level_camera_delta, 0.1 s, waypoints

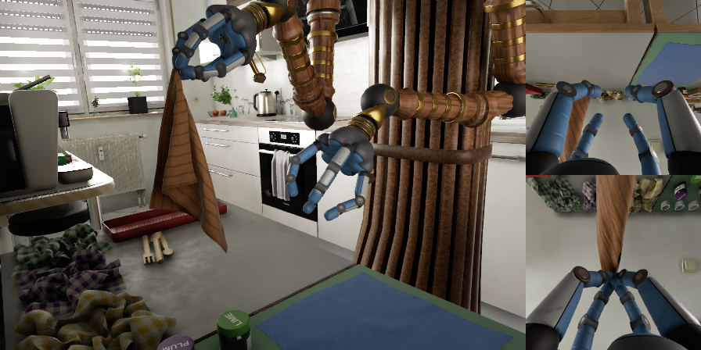R -149 -60 714, -70 50 -52, 14 -61 -78, 7, tips 0 -14 177, 7 -2 174, 1 13 175, -10 1 175. L 90 214 696, -61 65 -45, 79 53 -29, 65, tips 0 42 179, 42 0 179, 0 -42 179, -42 0 179. Base. Camera 1100, -1 22 98, 100 5 0

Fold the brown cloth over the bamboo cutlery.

R502501501500500499493t500508496i492501495m499489493r511499493 L501501502499500501499t500500500i500500500m500500500r500500500 B500500500
